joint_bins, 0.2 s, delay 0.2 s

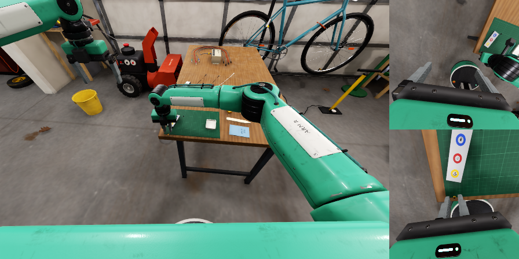R joints 86 -4 -101 66 91 -79 71, 609 136 32, -1 0 -100, 0 -100 0, 20. L joints 119 51 -105 91 108 -97 39, 609 333 313, 0 0 -100, 0 -100 0, 110. Torso joints 538. Camera 134 1 574, 66 -1 -75, -1 -100 0

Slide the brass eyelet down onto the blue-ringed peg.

126 128 127 127 126 130 128 45 128 128 128 128 128 128 128 255 128
